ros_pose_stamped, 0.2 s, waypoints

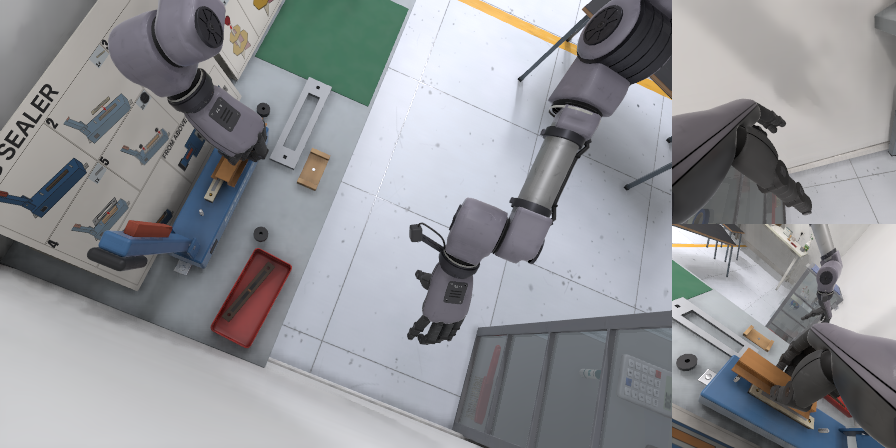R 354 -384 107, 0 0 -100, 27 96 0, 19, tips 15 28 124, 22 62 125, 5 62 125, -12 42 57, -28 39 52. L 568 -19 -3, 0 0 -100, -100 0 0, 96, tips 15 12 123, 26 -105 124, 5 -106 125, -16 -106 122, -40 -102 103. Base. Camera 674 -308 774, -29 14 -95, -10 98 18
right_pose: {position: {x: 0.3535, y: -0.3838, z: 0.1067}, orientation: {x: -0.134, y: -0.991, z: -0.002, w: 0.001}}
right_gripper: {position: 0.0192}
right_thumb: {thumb_x: 0.0147, thumb_y: 0.0279, thumb_z: 0.1243}
right_index: {index_x: 0.0218, index_y: 0.0622, index_z: 0.1252}
right_middle: {middle_x: 0.0050, middle_y: 0.0620, middle_z: 0.1253}
right_ring: {ring_x: -0.0117, ring_y: 0.0419, ring_z: 0.0565}
right_little: {little_x: -0.0275, little_y: 0.0392, little_z: 0.0522}
left_pose: {position: {x: 0.5675, y: -0.0193, z: -0.0034}, orientation: {x: -0.707, y: 0.707, z: 0.000, w: 0.001}}
left_gripper: {position: 0.0960}
left_thumb: {thumb_x: 0.0150, thumb_y: 0.0120, thumb_z: 0.1231}
left_index: {index_x: 0.0259, index_y: -0.1054, index_z: 0.1244}
left_middle: {middle_x: 0.0050, middle_y: -0.1062, middle_z: 0.1253}
left_ring: {ring_x: -0.0161, ring_y: -0.1063, ring_z: 0.1217}
left_little: {little_x: -0.0397, little_y: -0.1020, little_z: 0.1032}
base: {forward: 0.0000, left: 0.0000, turn_left: 0.000}

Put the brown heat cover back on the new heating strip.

right_pose: {position: {x: 0.3820, y: -0.4071, z: 0.0907}, orientation: {x: -0.132, y: -0.991, z: 0.000, w: -0.004}}
right_gripper: {position: 0.0053}
right_thumb: {thumb_x: 0.0158, thumb_y: 0.0419, thumb_z: 0.1207}
right_index: {index_x: 0.0218, index_y: 0.0565, index_z: 0.1238}
right_middle: {middle_x: 0.0050, middle_y: 0.0553, middle_z: 0.1227}
right_ring: {ring_x: -0.0115, ring_y: 0.0419, ring_z: 0.0565}
right_little: {little_x: -0.0273, little_y: 0.0392, little_z: 0.0522}
left_pose: {position: {x: 0.5675, y: -0.0185, z: -0.0032}, orientation: {x: -0.707, y: 0.707, z: 0.000, w: 0.000}}
base: {forward: 0.0002, left: -0.0001, turn_left: 0.001}
